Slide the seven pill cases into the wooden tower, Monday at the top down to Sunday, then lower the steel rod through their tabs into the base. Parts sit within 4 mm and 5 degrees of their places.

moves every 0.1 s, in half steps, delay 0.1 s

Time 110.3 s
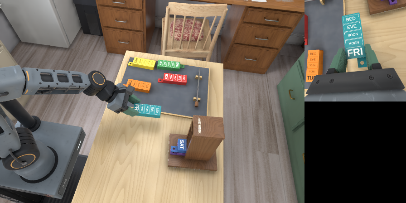C556 R486681363573567491487501401045e388605329

R554474405
R557482405500498500500
R554492405
R550500415
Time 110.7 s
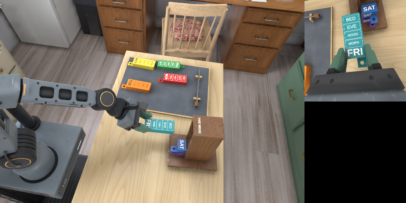C556 R497677343573567493489501401045e388605327

R540506431499500499500
R525506459
R511504482
hold
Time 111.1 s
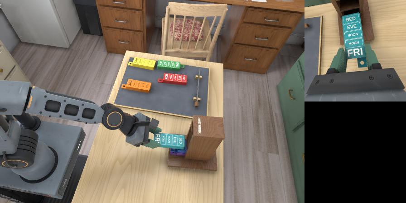C556 R504678331574567492489500401045e393605326

hold
hold
R506500500
R510500499
R516500499
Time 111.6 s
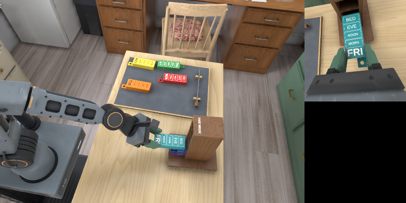C556 R505678330574567492489500401045e394605326

R520500498
R530500497
R540500496
R553500496
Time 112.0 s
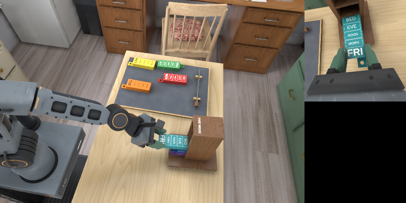C556 R509678330574567492489500401045e398606326

R560500494
R556500493
R546500494
R534500496
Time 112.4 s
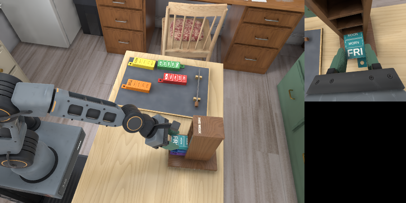C556 R521678329574567492489500401045e408609327

R526500498500498500510
R513500499500498500509
hold
hold
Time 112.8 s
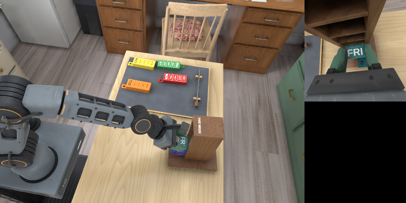C556 R526678328574567493490500400045e413611327

hold
hold
hold
hold
R481478503
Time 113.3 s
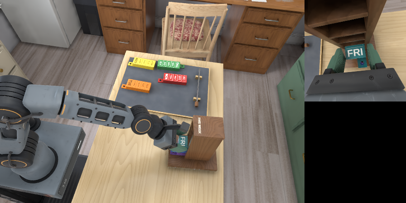C556 R527678328574567493490500400054e413611327

R464458511
R465466548499502499500
R480494585
R489510607
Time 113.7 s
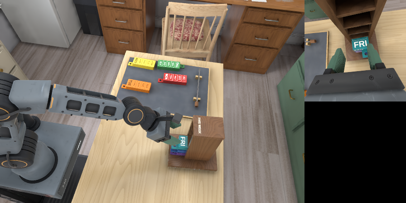C556 R521672335574566492489500401054e406609328

R490512609501502499500
R493516609
R495518610
R493516609499500499500
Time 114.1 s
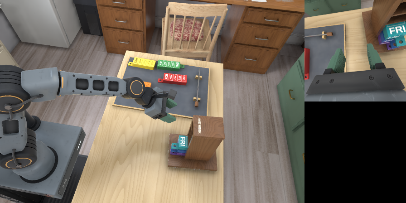C556 R519675358574566491488500401054e409610334

R493514609499502499500
R493516609
R493516609501500499500
R493516609501500499500
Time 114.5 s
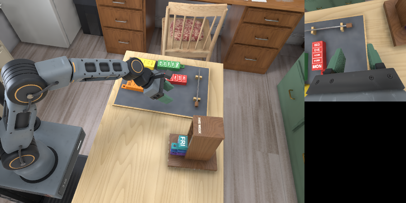C556 R518678382575566490487499401054e414614344

R492516610
R493516609501502499500
R493514609500502497500
R493516609
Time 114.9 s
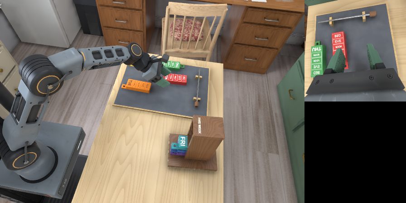C556 R517681405575565489486500401054e419621356

R493516609
R493516606
R492514602500500497500
R493512585
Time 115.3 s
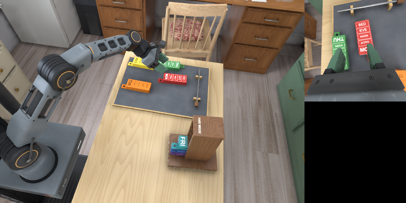C556 R516685428576565489486500401054e423634370

R497508562
R498504531
R499502511500500500500
hold
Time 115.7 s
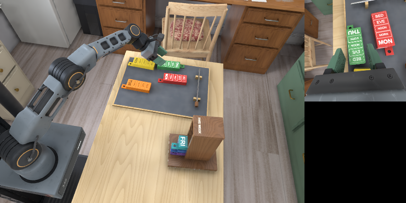C556 R515686439576564489485500401054e425646379

hold
R501514499
R501530499
R501540501
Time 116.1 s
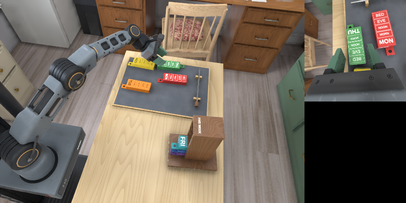C556 R515688439576564489485500401054e425647380

R500536500501500501485
R500526500
R500512500
R500504500
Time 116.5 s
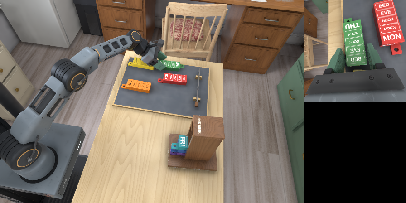C556 R515695440576565489485500401054e426649380

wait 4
R500500500500500500492
hold
hold
R499472496
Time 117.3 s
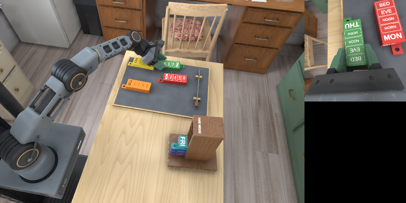C556 R515695440576565489485500401045e426649380

R499448490500496497500
R499452469502486496500
R497478446500474494500
R495490432500466494500
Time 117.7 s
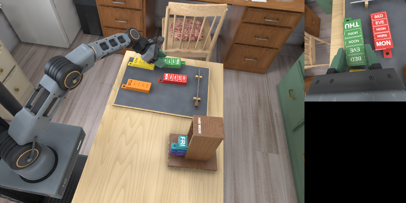C556 R515688435578563495493501400045e424642376

R494492425500464494500
R491496422500464494500
R490498420500464494500
R490500420499462499500
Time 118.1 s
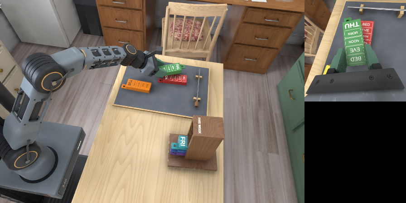C556 R513686419579559516519501402045e418624361

R491500419497462503500
R490500417497462503500
R487502417497462503500
R487506417499462501500
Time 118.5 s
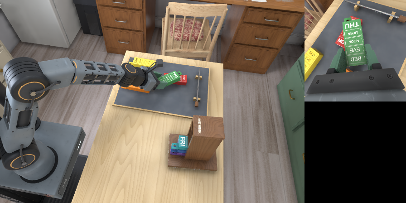C556 R511686402572559537546499411045e414615346

R489506416500464497500
R491504416502464496500
R490504417500462497500
R488506419497462500500
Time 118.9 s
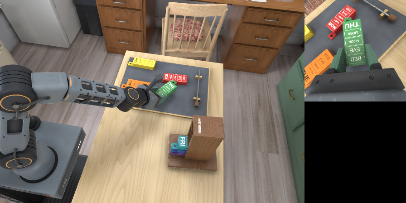C556 R508687384560558555569498427045e412611336

R488508422496462501500
R487510423496462504500
R488510422496462504500
R488510422496462504500
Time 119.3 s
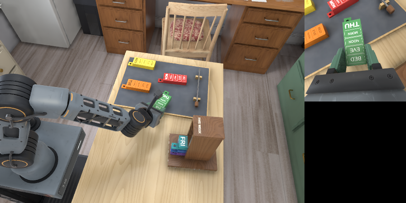C556 R505688367542560568586497449045e414611328

R488510422496462504500
R488512419497464506500
R488514419498464504500
R491522433498468504500
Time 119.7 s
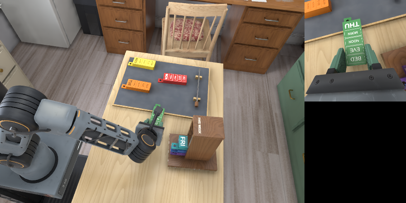C556 R502690350520563575597499475045e419614321

R494530452497476503500
R498532474499486501500
R500528492500494500510
R500518500500500500509
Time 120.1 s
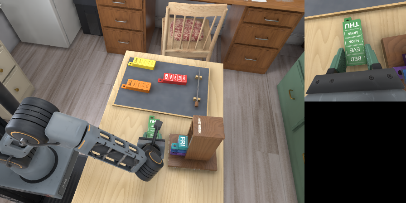C556 R500696341508563577599500490045e426619316

hold
hold
hold
hold
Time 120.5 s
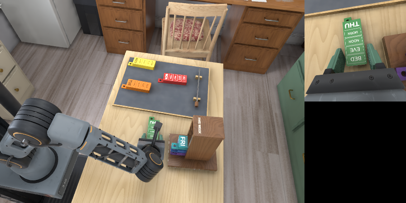C556 R500698341508564577599500489054e427620316

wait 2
R499472501500498500500
R496448504500494500500
R481454517499482499500
R466480531500470500500
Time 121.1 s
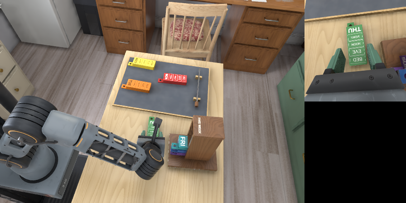C556 R499691342506564577600500493054e425618317

R460492536500462500500
R460494533501462499500
R464496532501462499500
R466496528500462500500
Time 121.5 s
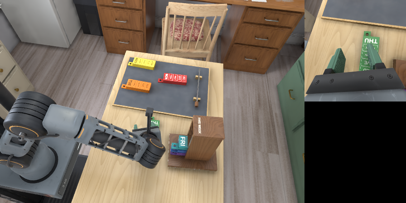C556 R491689349486564576598499519054e424617320

R468496527500462500500
R470496524500462500500
R473498521499462499500
R474498519500462497500
